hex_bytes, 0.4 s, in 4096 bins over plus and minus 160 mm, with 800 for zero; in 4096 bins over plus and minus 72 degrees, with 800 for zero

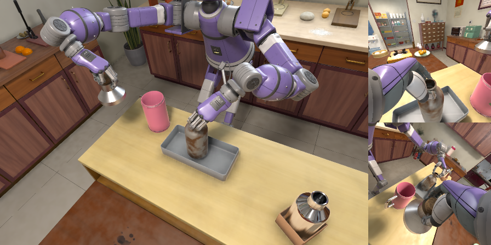R -335 486 670, 0 100 0, 93 0 -37, 44, tips 15 17 124, 24 76 125, 7 76 125, -10 43 55. L -17 575 543, -47 85 25, 62 11 77, 30, tips 15 -24 124, 21 -69 125, 3 -70 125, -12 -64 122. Base. Camera 786, -7 73 68, 100 10 0

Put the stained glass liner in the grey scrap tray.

800800800800800800B308008008008008008008008008008008008007E380582A804801802D5B800800800800800800800800800800800800800800800
